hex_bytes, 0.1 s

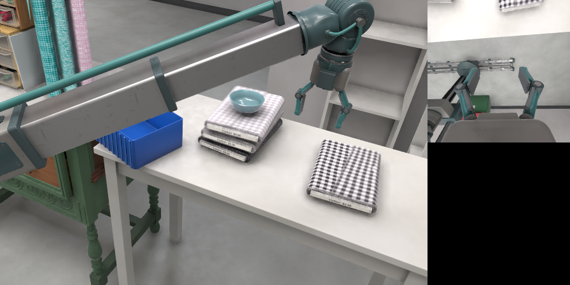R 256 430 744, -2 100 5, 89 4 -46, 78. Base. Camera 776, 3 57 82, 100 -6 0

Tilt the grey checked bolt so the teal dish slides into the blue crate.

81977A87A8828858829A0800800800
